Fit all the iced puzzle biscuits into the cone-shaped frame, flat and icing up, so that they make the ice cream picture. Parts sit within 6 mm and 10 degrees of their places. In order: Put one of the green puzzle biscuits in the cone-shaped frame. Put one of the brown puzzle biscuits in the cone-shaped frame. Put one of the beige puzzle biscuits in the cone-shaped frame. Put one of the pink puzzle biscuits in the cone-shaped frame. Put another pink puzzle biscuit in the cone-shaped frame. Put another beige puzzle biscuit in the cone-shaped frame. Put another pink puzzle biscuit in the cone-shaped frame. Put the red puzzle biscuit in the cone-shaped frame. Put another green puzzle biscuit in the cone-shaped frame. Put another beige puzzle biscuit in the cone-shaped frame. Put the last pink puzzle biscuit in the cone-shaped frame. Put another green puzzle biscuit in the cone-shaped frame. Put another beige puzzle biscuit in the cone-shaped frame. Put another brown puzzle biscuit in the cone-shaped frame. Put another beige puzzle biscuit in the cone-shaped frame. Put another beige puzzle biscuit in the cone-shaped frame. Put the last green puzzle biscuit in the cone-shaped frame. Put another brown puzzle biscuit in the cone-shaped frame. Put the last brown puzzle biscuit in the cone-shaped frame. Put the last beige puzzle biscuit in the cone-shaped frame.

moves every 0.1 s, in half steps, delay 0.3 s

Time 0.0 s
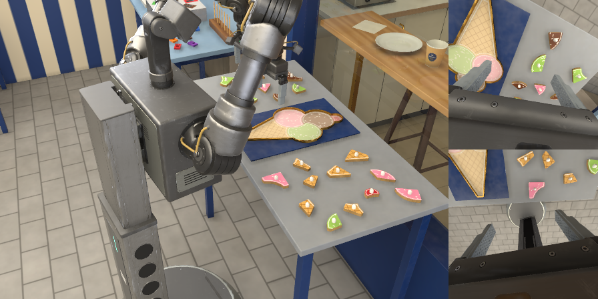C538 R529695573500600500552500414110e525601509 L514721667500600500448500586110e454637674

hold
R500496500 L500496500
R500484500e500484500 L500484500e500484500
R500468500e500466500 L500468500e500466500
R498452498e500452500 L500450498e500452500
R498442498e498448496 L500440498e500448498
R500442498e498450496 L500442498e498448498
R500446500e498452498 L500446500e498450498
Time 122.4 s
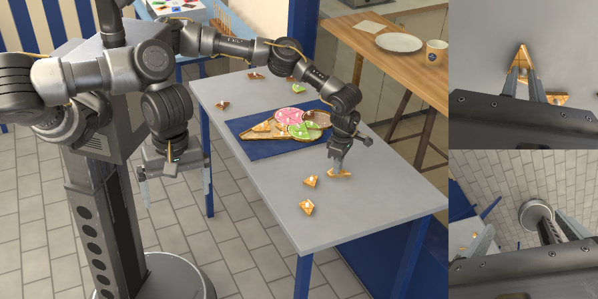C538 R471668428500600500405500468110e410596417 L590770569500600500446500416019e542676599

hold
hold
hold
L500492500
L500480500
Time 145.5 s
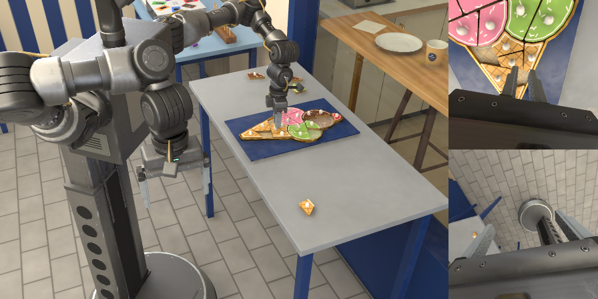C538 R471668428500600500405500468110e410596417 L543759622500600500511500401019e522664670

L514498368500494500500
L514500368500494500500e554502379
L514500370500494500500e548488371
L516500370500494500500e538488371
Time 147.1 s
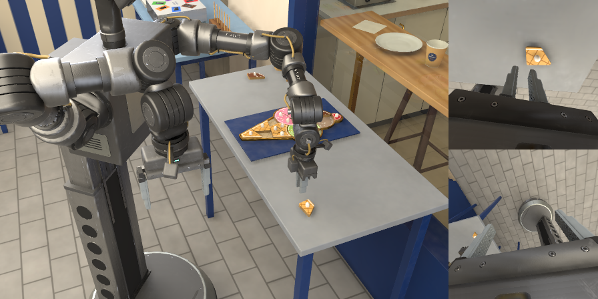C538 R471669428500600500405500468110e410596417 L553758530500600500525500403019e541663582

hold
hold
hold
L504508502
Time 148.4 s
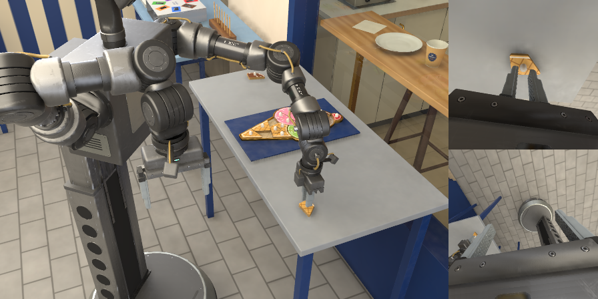C538 R471668428500600500405500468110e410596417 L558769527500600500526500403019e538671577

hold
L500500500500500500492
hold
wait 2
L500498500
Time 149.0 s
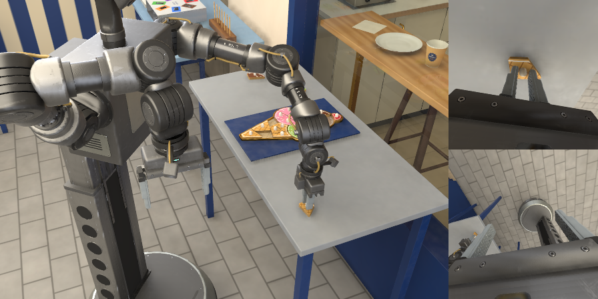C538 R471668428500600500405500468110e410596417 L558770527500600500526500403019e538672577

L500486502
L500472502
L498460508500504500500
L494454518500510500500
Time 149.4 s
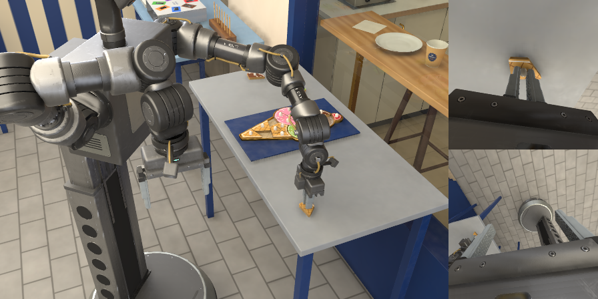C538 R471668428500600500405500468110e410596417 L558770527500600500526500403012e538672577

L488454538500522500500
L483462560500536500500
L477474586502550500500
L471484608502562500500
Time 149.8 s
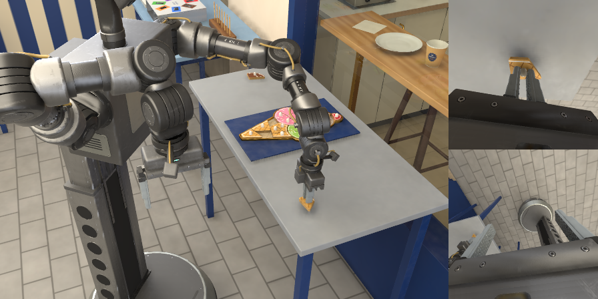C538 R471668428500600500405500468110e410596417 L558763529500600500522500402012e541665583

L466492624500570500500e512468618
L464496634500576502500e506468626
L462500639500576502500e496474624
Re500502500 L460502639500576502500e488480626
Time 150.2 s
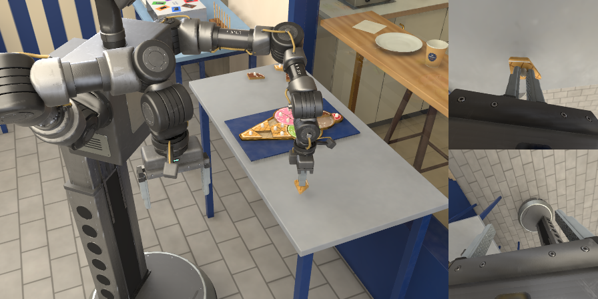C538 R471668428500600500405500468110e410596417 L553758546501600500487500401012e544659602

L460500637500576500500e480486628
L462498635500576500500e470500634
L462502639502578502500e458514641
L462500637502578502500e446520643
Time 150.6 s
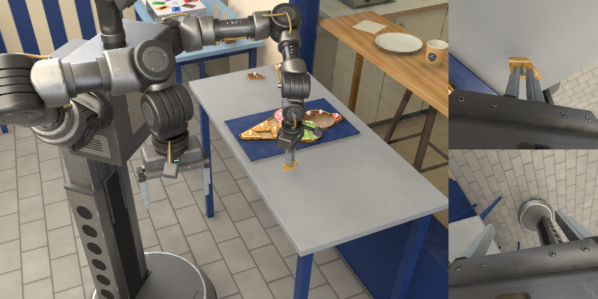C538 R471668428500600500405500468110e410596417 L546758573500600500440500420012e542654627

L464500632500578500500e434520639
L466502626500576500500
L469508612502570500500
L473510592502562500500
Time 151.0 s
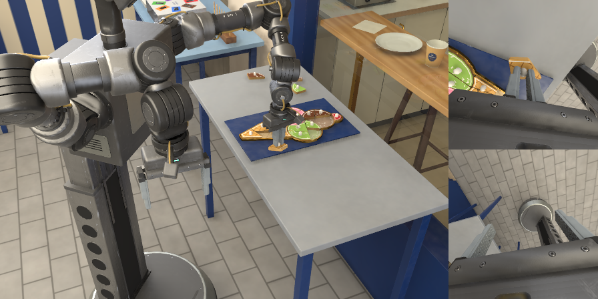C538 R471668428500600500405500468110e410596417 L538758599500600500408500460012e532657654

L481512568500548500500
Re498500500 L487512548500534500500e459518545
L492510530500520500500e472516528
L494508518502510500500
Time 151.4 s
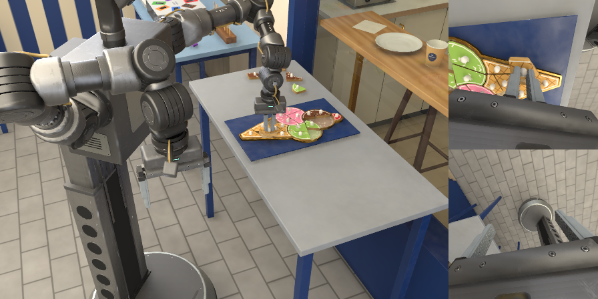C538 R471668429500600500405500468110e410596417 L533759620500600500400500504012e519659672

L498504508502504500500
hold
hold
hold
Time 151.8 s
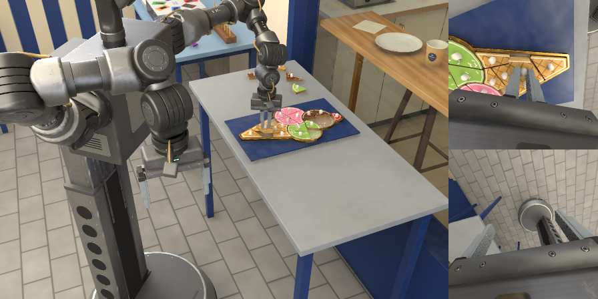C538 R471668429500600500405500468110e410596417 L531761625500600500401500517012e516662676

hold
L500504500
L500508500
L500516500
L500522500
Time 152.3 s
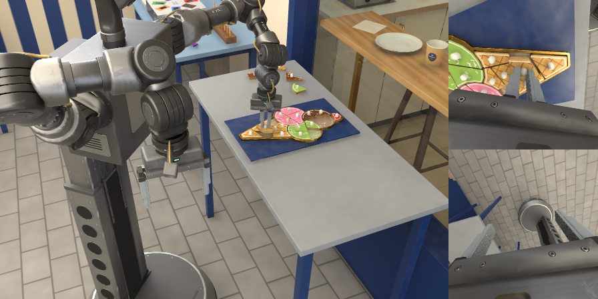C538 R471668428500600500405500468110e410596417 L531761625500600500401500517012e516662676

L500526500
L500526500
L500522500498500500500
L500514500
